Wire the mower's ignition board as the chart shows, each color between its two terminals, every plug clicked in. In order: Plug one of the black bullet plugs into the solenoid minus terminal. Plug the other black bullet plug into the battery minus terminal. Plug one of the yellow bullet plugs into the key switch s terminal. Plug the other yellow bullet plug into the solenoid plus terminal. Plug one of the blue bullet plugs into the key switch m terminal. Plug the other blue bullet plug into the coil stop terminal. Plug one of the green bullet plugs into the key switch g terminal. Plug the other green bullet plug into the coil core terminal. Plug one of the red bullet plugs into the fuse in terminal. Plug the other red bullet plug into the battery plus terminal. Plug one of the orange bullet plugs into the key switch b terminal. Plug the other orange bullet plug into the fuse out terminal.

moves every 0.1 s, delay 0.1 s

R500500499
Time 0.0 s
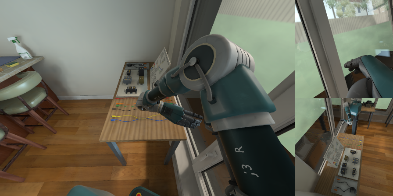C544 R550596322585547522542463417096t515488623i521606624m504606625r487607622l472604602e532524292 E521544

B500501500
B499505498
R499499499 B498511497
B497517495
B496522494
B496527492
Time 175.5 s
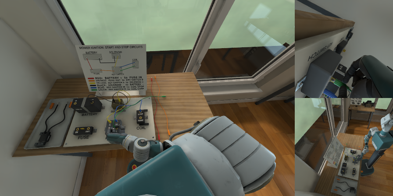C558 R453640290463529588409508459000t518536607i519556608m507545563r490543557l478542551e574628261 E471557

hold
hold
hold
R500501499
R500503499
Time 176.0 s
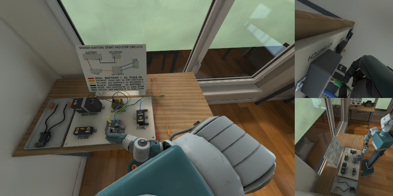C558 R453640289463529588409508459000t518536607i519556608m507545564r490543557l478542551e574628261 E471557

R499505500
R499505500i502493496m500500499r500500499
hold
R500503499t502507497i502492495
Rt502508496i501491494
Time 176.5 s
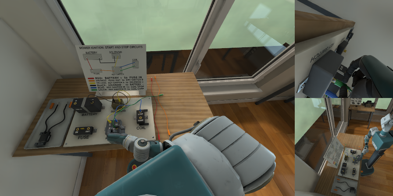C558 R453642290463528588409508459000t517536607i520556608m507545563r490543556l478542551e574628260 E471557

Rt502510496i501490493
Rt503513494i502487491
Rt504521487i504481485m500499501r500500501
Rt505523485i505479483
R499501500497500499500t505524484i505478483r499500500
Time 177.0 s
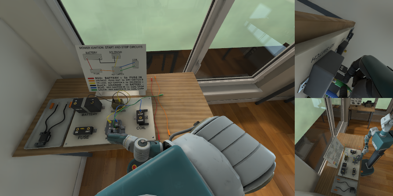C558 R453642290463528588409508459000t517536607i519556607m507545563r490543557l478542551e574628260 E471557

R499502500494500498500m500501500
R499503500495500500500m500501499
R500506499497500502500r500501499
R500508498498500503500
R500509498498500503500
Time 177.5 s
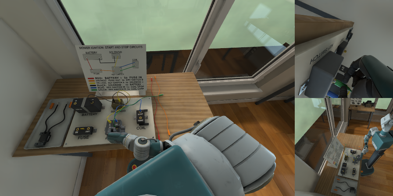C558 R453643290462533586409504459000t517536607i519556608m507545563r490543556l478542551e574628261 E471557

R500510499498500503500
R500510499498500502500
R500509499499500501500
hold
hold
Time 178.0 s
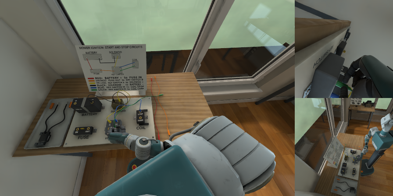C558 R453644290461533586409499459000t515536607i519556608m507545563r490543556l478542551e575627259 E471557

hold
hold
R499503499t505518489i503484488
R499501499t502506497i501495497
R499500499t500499500i500501500
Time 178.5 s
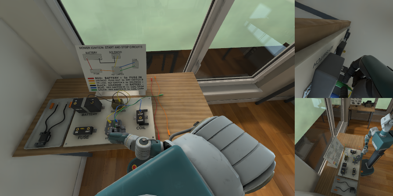C558 R453644290461534586409500459000t516536607i519556608m507545563r490543556l478542551e575627259 E471557

R500500497t500498500
R503498491t500497500i500502500e505497497
R506495485t500497500i499503500
R508489480t501494500i499507500m500499504r500499502l500500501
R509484479501499500500t501496500m500499506r500498506l500500503
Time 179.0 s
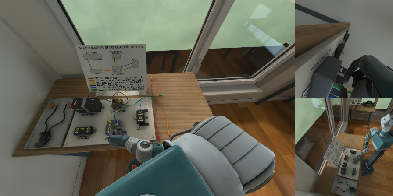C558 R456642284461534586409500459006t516532607i518560608m507545563r490543556l478542551e578626256 E471557

R509487485503493500500r500499504l500499504
R508495494505486500500t501500500m499500506r500498506l502497504
R510500501507480499500m499500505r500499505l501498505
R513500502508476499500m500499505l501499503
R518498502507473499500m500500502
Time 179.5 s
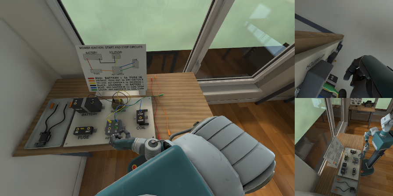C558 R461638280440527575423505436009t517530607i518564608m506544573r490540565l479539558e589616271 E471557

R523496504506470498500m500500502r500500501l500500502
R528493508504470497500
R532490513502471496500
R537486517500475495500
R540483521499478493500
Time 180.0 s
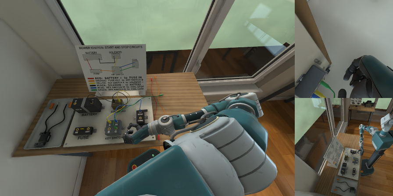C558 R475633284412527539463512408009t517530607i518564608m506544574r490540566l478539560e600582298 E471557

R541484523499479491500
R541487527500480488500
R539492530501482485500
R535496534503484482500
R531500539505486480500
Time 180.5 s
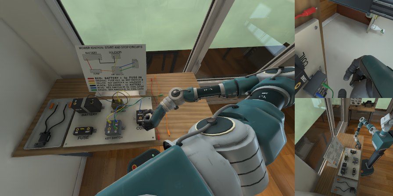C558 R496628298412546509499516401009t517530607i518564608m506544574r490540566l478539560e605560299 E471557

R528503543507487478500
R525507545508488475500
R523509547510490473500
R519510546511492472500
R515512543512493472500
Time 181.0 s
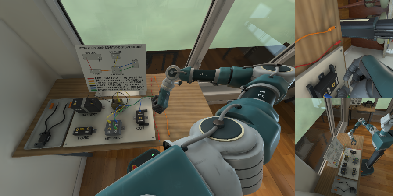C558 R511632321438579502528524407009t517530607i518564608m506544574r490540566l478539560e599565306 E471557

R510516540514492471500
R506519537516491470500
R503519532517491471500
R502519527517491472500
R502519522517490473500
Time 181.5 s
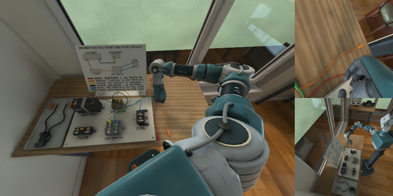C558 R517642339482597518555525420009t517530607i518564608m506544574r490540566l478539560e582574319 E471557

R501520519517488475500
R500519514516488478500e468510514
R500516510514489481500e471502514
R500512506511491486500e477496512
R500507504508494491500e483494509
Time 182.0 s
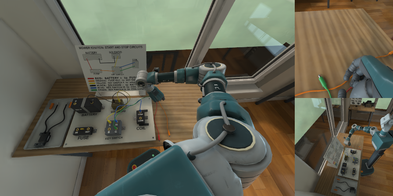C558 R520651347511591541577518439009t517530607i518564608m506544574r490540566l478539560e567577326 E471557

R499503501504497495500
hold
hold
hold
hold
R504503504500503500500i500499500
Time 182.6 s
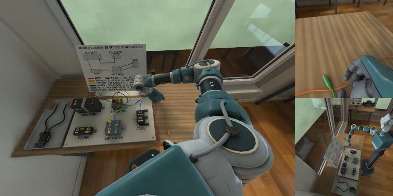C558 R520652348514589544579517441009t517530607i518564608m506544574r490540566l478539560e564577328 E471557

R508507509500505500500
R511510513500507500500
R511512514500508500500
R510513512500507500500
R507513508501504500500
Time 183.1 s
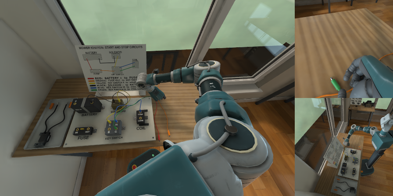C558 R525657354519589542572517432009t517530607i518564608m506544574r490540566l478539560e564578327 E471557

R504512504
R501511501
R500510499500500500500
R500508499
R500504499
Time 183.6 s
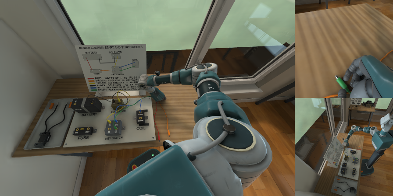C558 R526663356520588542571517431009t517530607i518563607m506544574r490540566l478539560e563581327 E471557

hold
R499502499i499501501
hold
hold
R499502499i499502501
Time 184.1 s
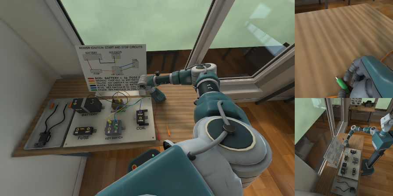C558 R526663356520588542571517431008t517530607i518563607m506544574r490540566l478539560e563581327 E471557

Rt500502500i499499501
Rt500505500i500496501
hold
Rt500504500i500496501
Rt500501499i500496500
Rt500498499i500499500
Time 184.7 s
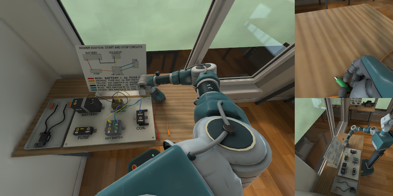C558 R526663356520589542571516431002t517534607i518560608m506544574r490540566l478539560e563581327 E471557

Rt501500498i501498499m500500499r500500499l501500499
Rt501503498i501496498m500500497r500500497l501500497
Rt501506498i501494498
Rm500500497r500500497l501500497
Rt500505498m500500497r500500497l501500497
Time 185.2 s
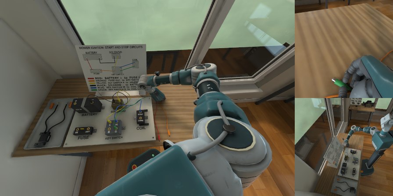C558 R526663356520589542571517431000t518535605i519557607m506544572r490540563l479539557e563581327 E471557

Ri500495498m500500497
Rt500505498m500500497r500500497l500500498
Rm500500497r500501497l500500498
R499497499t501506498i501495498m500500497l500500498
R499493499
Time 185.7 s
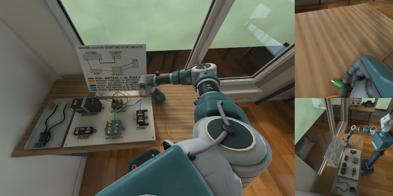C558 R526663356520589542571517431000t517535606i519556607m506544567r490541559l479539554e563581327 E471557

R499485499t501505498m500500497r500501498l500501498
R500478498500500501500t500503499i500497499l500501499
R500477496500501507500t500502499i500498499m500501499r500501499l500502500
R499479494499503515500m500500501r500501501l500501501
R497479492498503521500m500500502r500500502
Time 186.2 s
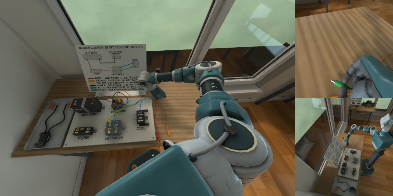C558 R526655355514590542569521431000t517535606i519557608m506544564r490542557l478541552e571575325 E471557

R495475489499502525500i501497499m500500502l500500501
R491470481500500529500
R487467473501499533500t501503498i501497498
R483468468502498533500t501504498i501496498m500500499r499500499
R480470465502498531500t501505498m500500498r499501498l501500499
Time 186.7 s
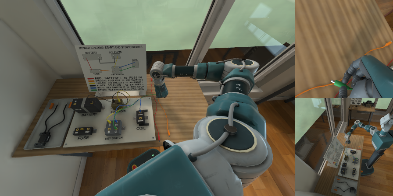C558 R520640347470586542549552430000t518535606i519556608m506544566r490542559l478541553e593565312 E471557

R478475462502498530500i500495497
R478480460502499530500t501506497i500494497m500501498r500501498l500501498
R479488459501500529500
R481496460499502528500
R485509464498505525500
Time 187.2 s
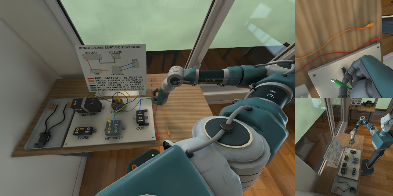C558 R507629328431558545516572432000t518535606i519556608m506545563r490543556l478542551e607555297 E471557

R490519468497507522500
R492522469496509521500
R492520468495510521500
R492513471495509519500
R493506478496507514500
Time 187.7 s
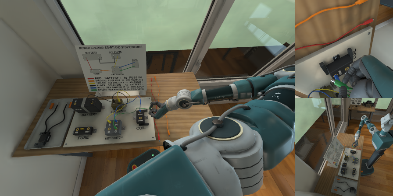C558 R503636313422531554478566429000t518535606i519556608m506545563r490543556l478542551e609555294 E471557

R492502481496506512500t500505498i501496498
R490500480495505513500t500503499i501497499m500499501r500500501
R485494477493507517500m500499502l501499501
R479488475490509522500i500497498m500499503r500499502l501499502
R474485478486511524500r500499502
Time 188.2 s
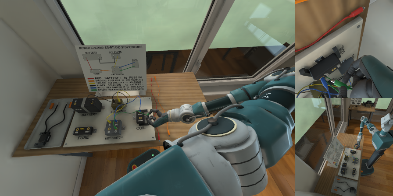C558 R498635304423516561453550427000t518536606i519556608m506544564r490543557l478541552e607560296 E471557

R472485484482512523500
R477493498478514515500r500500501l500500501
R485503510475514506500
R491507515478512499500m500500501
R495506514483508496500
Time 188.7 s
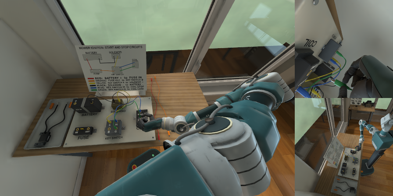C558 R488632303435521573426508433000t518535606i518556608m506544566r490542559l478541553e602571301 E471557

R497503510487505496500
R498501506491504497500
R498500502495502499500
hold
hold
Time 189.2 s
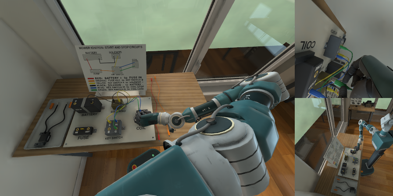C558 R488634307442537573422500438000t518535606i518556608m506544567r490542559l478541554e602570301 E471557

hold
hold
hold
R499499498
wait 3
R499510498503500492500t500504498i501496498
R499521498505500485500t500505497i501494497m500500499r500500499l501500499
R498521497504500488500t500506497m500501498r500501498
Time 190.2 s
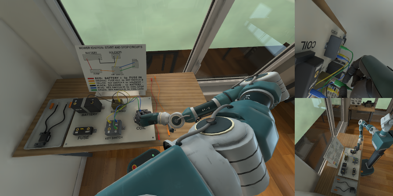C558 R488637307445539574422507438000t518535606i519556608m506544567r490542559l478541554e600572303 E471557

R499516498t501508496i502492496m500500497l500501498
R500511499t500507497i501494497m500501498r500501498
R500508499t500506497m500501498
Rl500500499
Rt502507496i501493495m500500499
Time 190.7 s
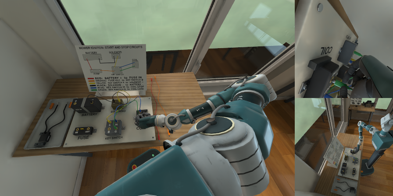C558 R488644307448541575423514438000t516536606i518556608m506545563r490543557l478542551e598576303 E471557

Rt503508496i502492495
Rt503509495i502490494
Rt504513493i503487492
R499501499t504520488i504481486m500500501l501500501
R499501499499500500500t504523485i505479483
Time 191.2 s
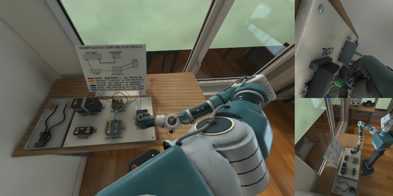C558 R488644307448541575423514438000t517536606i518556608m506545563r490543556l478542551e598576303 E471557

R500500499494500499500i505478483
R501500500490500499500
R501502500491500501500t505523484m500500499l500500499
R502505499495500502500i506477481e501497500
R502506498497500503500
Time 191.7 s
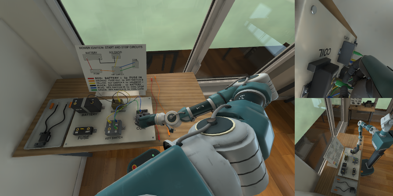C558 R488645307447549570423506437000t516537606i519557609m506545563r490543556l478542551e599574303 E471557

R502508498497500503500
R502509498497500502500
R502509497497499501500
R501508497
R500505497499500500500
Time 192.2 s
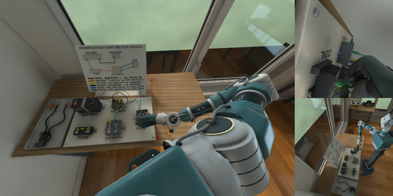C558 R488647307445549567423500436000t515537606i518557609m506545562r490543556l478542551e599574303 E471557

hold
hold
R500502498t505517490i504482487
R500500498t502506497i502493496
Rt500499500i500501500
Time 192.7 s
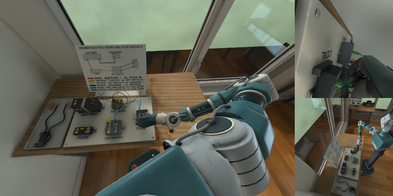C558 R488646307445549567423500437000t515537606i519557609m506545562r490543556l478542551e599574303 E471557

R501500496t500498500
R505498491i499502500
R508494486t500497500i500502500
R512488482t500494501i499506499m500499503r500499502l500499501
R514483481501501501500t501494500i499506499m500499506r500500504l501498505
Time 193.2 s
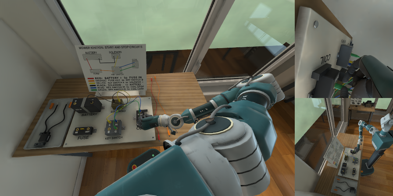C558 R492644302445550567423500437004t515533606i518560609m506545563r490543557l478541551e602571301 E471557

R518489487501504502500t502496500m500500507r500499504l500499504
R521498495501508503500m500500506l501498504
R527501502501512505500m500500505r500497504l500499504
R532498504499515508500m500499504r500498504l501499504
R533492508494518512500r500499504l500501503
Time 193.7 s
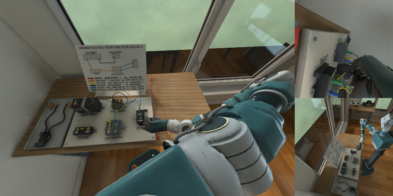C558 R505641300453545576414494450010t517530606i517565608m506544572r490540563l479539558e607564296 E471557

R530487514490521515500m500500502r500500502l500500502
R524484522488523517500r500500502l500500501
R518483528486523518500
R514486533485523518500
R512489535485523517500
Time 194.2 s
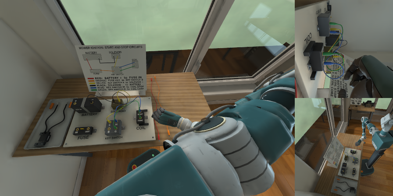C558 R518634313470552580409460492010t517530606i517565608m506544574r490540566l478539560e609556293 E471557

R512494538485524516500
R511496540484524516500
R510499541484523515500
R509500541485523515500
R508502541485523516500
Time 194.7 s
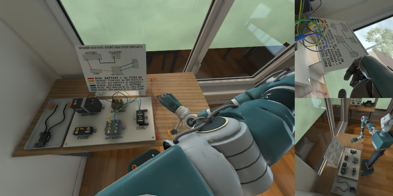C558 R525633334485567573430441541010t517530606i517565608m506544574r490540566l478539560e609556294 E471557

R507503541484523516500
R505504539484522516500
R503504537485521516500
R502506536485521517500
R501507536485521517500
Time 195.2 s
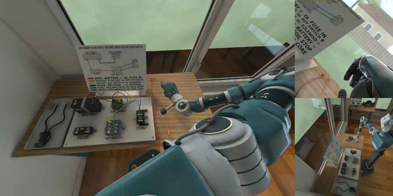C558 R529636354488581557473442577010t517530606i517565608m506544574r490540566l478539560e606560297 E471557

R499509534484521518500
R496509532484520518500
R493510529485519518500
R491511527485519518500e486512515
R489514525484519518500e484511517
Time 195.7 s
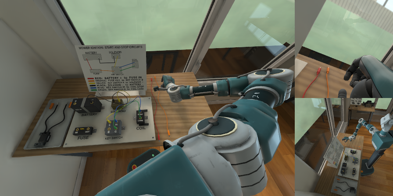C558 R526642370477589538520466592010t517530606i517565608m506544574r490540566l478539560e601567303 E471557

R487515524483520519500e483512517
R487517521482520519500e484514514
R488516519482519519500
R489517514483518517500
R490516511484517515500
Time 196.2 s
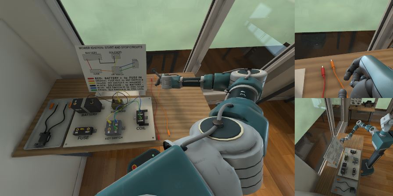C558 R519651380456587522556507582010t517530606i517565608m506544574r490540566l478539560e592574311 E471557

R492514507487514513500
R493511505491511510500
R492513503495506505500
R490516503
R492518502
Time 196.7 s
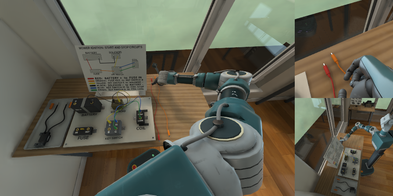C558 R514658383447583517566528570010t517530606i517565608m506544574r490540566l478539560e586579314 E471557

R495516501
R498512500
R499508499
R499507498
R499507498499500500500
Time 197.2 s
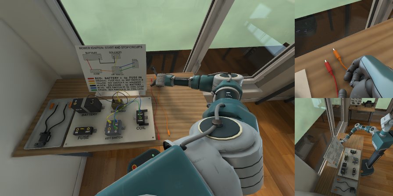C558 R513663385448583518566526570009t517530606i518563607m506544574r490540566l478539560e584583315 E471557

hold
hold
R501502499
R505499500i500502502r500501501
R511498502i499503502
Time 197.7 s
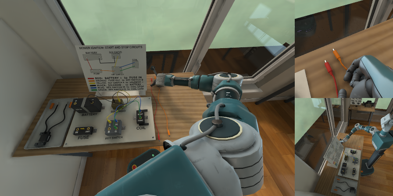C558 R514662385448583518567527570008t517530606i518562607m506544574r490540566l478539560e584582315 E471557

R517499503
R520499503e509490497
R522500503i499503501r500500499
R520500502
R518499502
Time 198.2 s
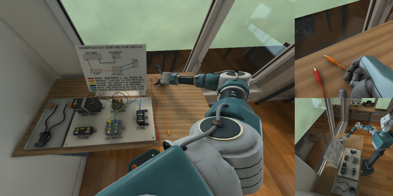C558 R523662387447583518566527570009t517530606i518564608m506544574r490541566l478539560e589578312 E471557

R511494501
R503488500
R491481501502501498500
R483477504504503496500i500499499
R478480505505504495500i500498499
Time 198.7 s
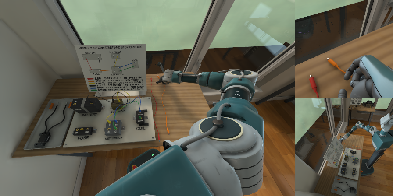C558 R523655389450584521568524569010t517530606i517566609m506544574r490540566l478539560e589576313 E471557

R479487505505504495500
R487493503
hold
R500499499501500500500
hold
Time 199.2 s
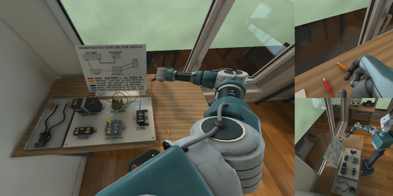C558 R518652390455585526572517568010t517529606i517565608m506544574r490540566l478539560e585579315 E471557

hold
R494503502t500499501i500501500
R489506507499500501500
R485509511
R485510511499500501500e482508509
